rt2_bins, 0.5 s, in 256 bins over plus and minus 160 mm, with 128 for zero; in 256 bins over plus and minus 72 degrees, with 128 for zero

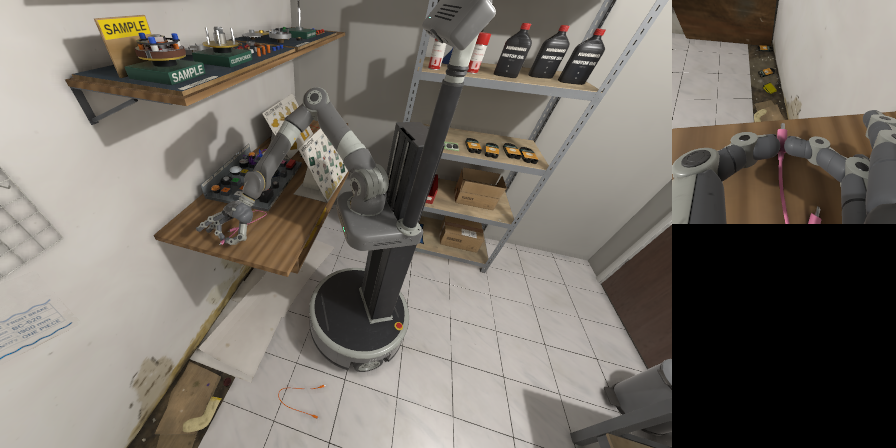R 638 -22 896, 58 48 -66, 75 -64 19, 4, tips 0 -17 158, 30 100 174, 0 11 160, -30 100 174. Base. Camera 379 812 1689, -18 -72 -67, -98 20 5

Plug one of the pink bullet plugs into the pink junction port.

0 154 106 174 130 138 108 255 128 133 125 128 127 128 128 121 122 128 123 129 128 128 128
